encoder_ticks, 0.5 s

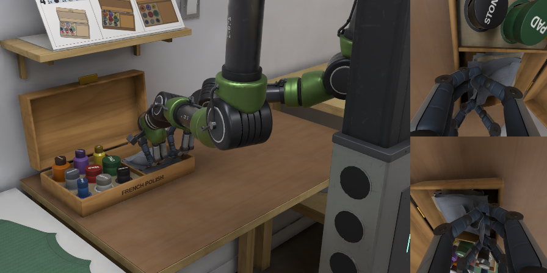R joints -32 4 78 -35 -32 -128, 540 27 888, 25 15 -96, -96 -5 -26, 0, tips 0 -5 142, 12 8 145, -12 7 145. L joints -15 -5 87 -20 -29 -147, 535 115 887, 26 -11 -96, 96 6 26, 0, tips 0 2 141, 12 -5 144, -12 -7 145. Torso joints 802. Base. Camera -578 879 1527, 70 -60 -39, -65 -76 1
1682,2090,2931,1652,1680,597,0,0,-5,142,12,8,145,-12,7,145,1880,1989,3043,1822,1719,371,0,0,2,141,12,-5,144,-12,-7,145,802,0,0,2048

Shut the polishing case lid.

1689,2099,2949,1736,1626,520,25,0,-22,145,12,21,147,-12,21,146,1887,1999,3061,1882,1652,315,25,0,22,146,12,-21,147,-12,-21,147,802,0,0,2048
